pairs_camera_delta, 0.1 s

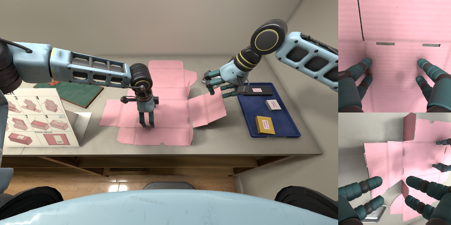R 171 -72 505, -31 50 81, -95 -18 -26, 34, tips 19 -25 110, 19 25 110, -19 25 110, -19 -25 110. L -88 11 601, 0 53 85, 0 -85 53, 80, tips 19 48 131, 19 -48 131, -19 -51 131, -19 50 131. Base. Head 0 58. Camera 536, 0 -53 -85

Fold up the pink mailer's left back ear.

R: position x=+1 y=-12 z=-20 grip=+1 thumb thumb_x=+0 thumb_y=+0 thumb_z=+0 index index_x=+0 index_y=+0 index_z=+0 middle middle_x=+0 middle_y=+0 middle_z=+0 ring ring_x=+0 ring_y=+0 ring_z=+0 | L: position x=-1 y=-13 z=-20 rotation rx=+0.0 ry=+0.0 rz=+0.0 grip=+1 thumb thumb_x=+0 thumb_y=+0 thumb_z=-1 index index_x=+0 index_y=-1 index_z=+0 middle middle_x=+0 middle_y=+1 middle_z=+0 ring ring_x=+0 ring_y=-2 ring_z=+0
